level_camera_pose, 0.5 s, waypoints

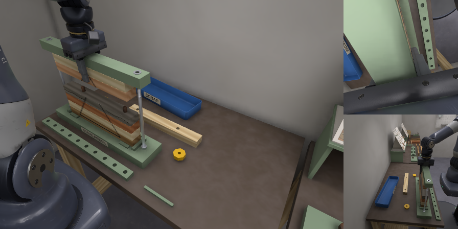R -236 323 593, 1 100 1, -57 1 -82, 40. Base. Camera 1363, 1 62 78, 100 -2 0
R441581398501600501443501418040 B500500500

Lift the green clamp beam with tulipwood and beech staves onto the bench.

R450580407501600500450501413000
